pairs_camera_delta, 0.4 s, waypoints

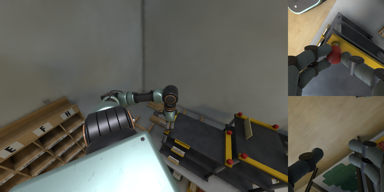R 287 752 261, 15 81 56, -22 -53 82, 36, tips 0 -27 145, 12 26 147, -12 26 147. L 146 182 604, 10 80 59, 4 -60 80, 12, tips 0 15 145, 12 -14 146, -12 -15 146. Base. Head 65 40. Camera 1695, 0 -77 -64

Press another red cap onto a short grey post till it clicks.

R: position x=+0 y=+0 z=+0 rotation rx=+0.1 ry=+0.0 rz=+0.0 grip=+1 thumb thumb_x=+0 thumb_y=+0 thumb_z=+0 index index_x=+0 index_y=+0 index_z=+0 middle middle_x=+0 middle_y=+0 middle_z=+0 | L: position x=+0 y=+2 z=+2 rotation rx=-0.9 ry=+0.3 rz=-0.3 grip=-12 thumb thumb_x=+0 thumb_y=-8 thumb_z=-3 index index_x=+0 index_y=+6 index_z=-2 middle middle_x=+0 middle_y=+7 middle_z=-2 | base forward=+0 left=+0 turn_left=+0.0
